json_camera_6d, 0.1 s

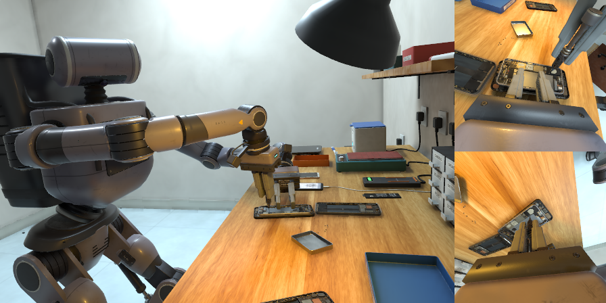R 103 107 857, 22 91 35, -81 -3 58, 13. L 161 142 893, -6 64 -76, -99 7 14, 28. Camera 339, -9 -98 -18
{"right": {"position": [0.103, 0.107, 0.857], "rotation": [-0.540, 0.412, -0.734, -0.812, -0.027, 0.583], "gripper": 0.013}, "left": {"position": [0.161, 0.142, 0.893], "rotation": [-0.143, -0.763, -0.631, -0.988, 0.070, 0.140], "gripper": 0.028}}

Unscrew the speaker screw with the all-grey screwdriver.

{"right": {"position": [0.108, 0.111, 0.855], "rotation": [-0.180, 0.397, -0.900, -0.975, 0.053, 0.218], "gripper": 0.003}, "left": {"position": [0.162, 0.148, 0.895], "rotation": [-0.141, -0.753, -0.643, -0.988, 0.066, 0.139], "gripper": 0.028}}
